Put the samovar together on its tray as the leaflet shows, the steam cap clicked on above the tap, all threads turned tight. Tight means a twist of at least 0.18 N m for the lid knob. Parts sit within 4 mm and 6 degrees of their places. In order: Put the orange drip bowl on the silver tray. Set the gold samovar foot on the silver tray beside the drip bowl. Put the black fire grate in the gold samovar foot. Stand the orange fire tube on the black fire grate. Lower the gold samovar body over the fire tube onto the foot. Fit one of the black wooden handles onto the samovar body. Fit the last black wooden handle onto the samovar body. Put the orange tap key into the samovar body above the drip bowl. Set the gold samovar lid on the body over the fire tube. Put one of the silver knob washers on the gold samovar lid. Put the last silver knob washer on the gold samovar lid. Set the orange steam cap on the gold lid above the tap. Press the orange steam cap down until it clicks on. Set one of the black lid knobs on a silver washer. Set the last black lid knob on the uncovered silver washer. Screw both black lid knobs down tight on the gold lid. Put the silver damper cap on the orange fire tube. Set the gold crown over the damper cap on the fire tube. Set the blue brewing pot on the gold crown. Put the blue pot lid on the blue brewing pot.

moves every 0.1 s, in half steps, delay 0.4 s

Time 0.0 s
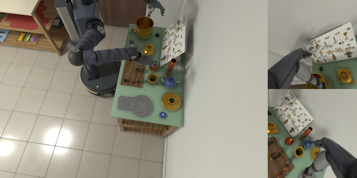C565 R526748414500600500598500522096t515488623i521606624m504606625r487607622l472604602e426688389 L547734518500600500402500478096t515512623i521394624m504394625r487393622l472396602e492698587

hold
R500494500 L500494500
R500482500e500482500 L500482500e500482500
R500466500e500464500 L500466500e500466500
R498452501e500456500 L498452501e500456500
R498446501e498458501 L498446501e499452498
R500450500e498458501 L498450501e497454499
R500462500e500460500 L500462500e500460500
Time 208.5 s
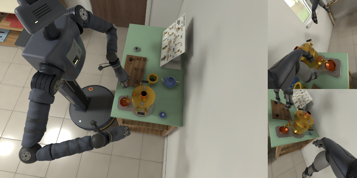C565 R480757298500600500586500552096t515488623i521606624m504606625r487607622l472604602e383706268 L483770391509599489446514583038t514480624i524427625m507426625r491460565l479461559e455739498

L524598572495498497500
L522590556496498499500
L513576534497498499500
L504550513
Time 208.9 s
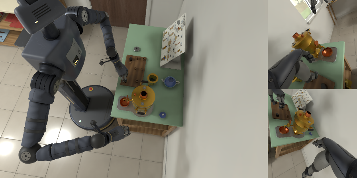C565 R480757298500600500586500552096t515488623i521606624m504606625r487607622l472604602e383706268 L483786408511598486444518581038t514480624i524427625m507426625r491460565l479461559e445732512

L501522504
L502506499
hold
hold
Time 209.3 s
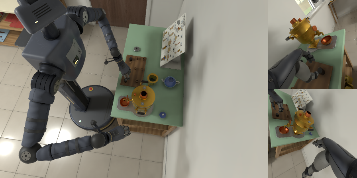C565 R480757298500600500586500552096t515488623i521606624m504606625r487607622l472604602e383706268 L487807420512598483443521579038t514480624i524427625m507426625r491460565l479461559e439731514

hold
hold
L499520496
L498540494498498501500
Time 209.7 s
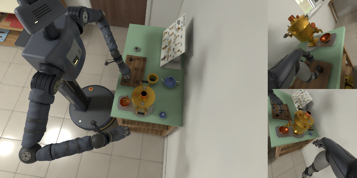C565 R480757298500600500586500552096t515488623i521606624m504606625r487607622l472604602e383706268 L488808420512598483443521579038t514480624i524427625m507426625r491460565l479461559e439732514

L499540496
L499530498
L500516500
hold
hold
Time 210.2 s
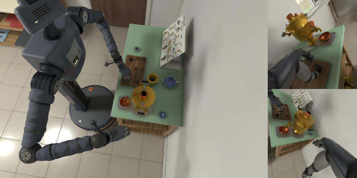C565 R480757298500600500586500552096t515488623i521606624m504606625r487607622l472604602e383706268 L487814419512598483442521579038t514480624i524427625m507426625r491460565l479461559e437735511

hold
Lt501491500i500508500m500509500
Lt501496500i500501500m500502500
Lt501487498i500505499m500505498r499499499l500499499
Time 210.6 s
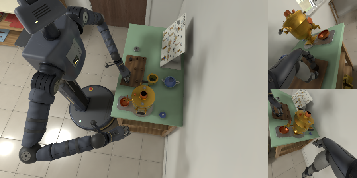C565 R480757298500600500586500552096t515488623i521606624m504606625r487607622l472604602e383706268 L487816419512598483442521579038t514480624i524427625m507426625r491460565l479461559e437736510

Lt500496500i500505500m500505500r500500501l500499500
Li500504500m500504500r500500501
Lt500502500i500499500m500499500l500500501
Lt501489497i499502499m499502498r500499498l500500499
Lt502479493i499507498m499507497r500500497l500500497
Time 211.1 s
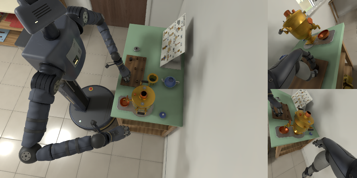C565 R480757298500600500586500552096t515488623i521606624m504606625r487607622l472604602e383706268 L487816419512598483442521579025t515471624i524431625m507431624r490460565l479461559e437736510

Lt502475491i499512497m499512496l501500497
Lt502479492i499513496r500500497
L499482496t502478492i498515496m500513495r500500497l501499498
L498448488l501500498
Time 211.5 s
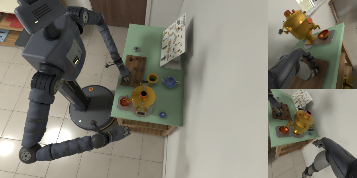C565 R480757298500600500586500552096t515488623i521606624m504606625r487607622l472604602e383706268 L487816420512598483442521579021t516468623i523432625m506433624r490460564l478461558e437736510

L496414476t502477491r500500497l500500498e525472519
L493394460t502476491i498513496l500500498e532476513
L495386451
L491386448m500511496r500499497l500499498
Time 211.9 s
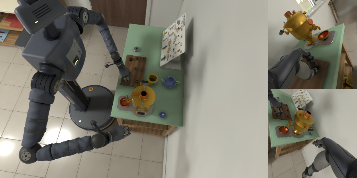C565 R480757298500600500586500552096t515488623i521606624m504606625r487607622l472604602e383706268 L487811418512598483442521579019t516468624i524434625m506434624r490460561l479460555e438735512

L491384448
L491384448
L495386445r499499499l500499499
L497390440
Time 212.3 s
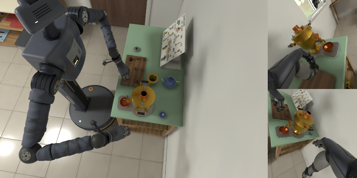C565 R480757298500600500586500552096t515488623i521606624m504606625r487607622l472604602e383706268 L486791410512598483442521579019t516469624i523434625m506435624r491460559l479460553e442732513

L506402429
L519424412r500498499e581526387
L534450396
L548476390
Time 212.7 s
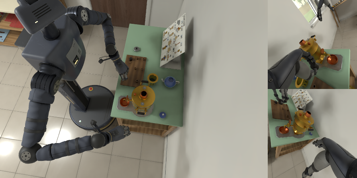C565 R480757298500600500586500552096t515488623i521606624m504606625r487607622l472604602e383706268 L484763397513598483442521579019t516469624i523434625m506434624r490459557l478459552e454735503

L561492392500502500500
L573500401
L587502411
L598500422
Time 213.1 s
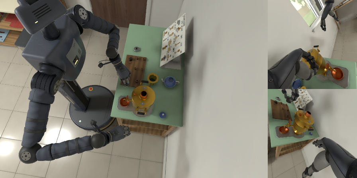C565 R480757298500600500586500552096t515488623i521606624m504606625r487607622l472604602e383706268 L491751375512598483442521579019t516469624i523434625m506434624r490457556l478458551e470740478

L592508440
L567524461
L540526481
L517516494
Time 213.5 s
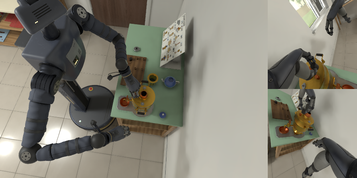C565 R480757298500600500586500552096t515488623i521606624m504606625r487607622l472604602e383706268 L506751357512598483443520580019t516469624i523434625m506434624r490457556l478458551e477738462

hold
L503502501
hold
hold
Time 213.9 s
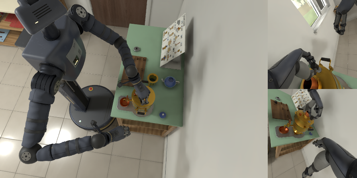C565 R480757298500600500586500552096t515488623i521606624m504606625r487607622l472604602e383706268 L518754349512598483443520580019t516469624i523434625m506434624r490457556l478458551e481735452

hold
L499500503
hold
hold
